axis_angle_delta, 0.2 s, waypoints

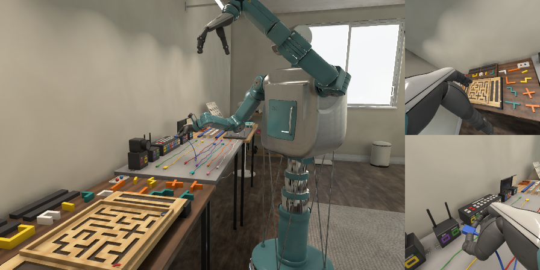R 524 -438 143, 73 -17 -67, -20 -98 3, 6, tips 19 31 107, 18 61 108, 6 45 62. L 559 99 574, 0 0 -100, -100 0 0, 96, tips 15 12 123, 21 -106 124, 4 -106 125. Base. Camera 1046 1026 436, -42 -89 -18, -90 43 0

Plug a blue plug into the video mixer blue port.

right position: -3.0 -7.4 -2.2; rotation: 0.00 0.20 -0.98 15.5; gripper: 0.0; thumb: 0.2 2.3 -1.4; index: 0.5 -2.1 -1.5; middle: 0.0 0.0 0.0
left position: 0.0 0.0 0.0; rotation: 0.64 -0.69 0.34 0.1
base: -0.1 0.0 0.0
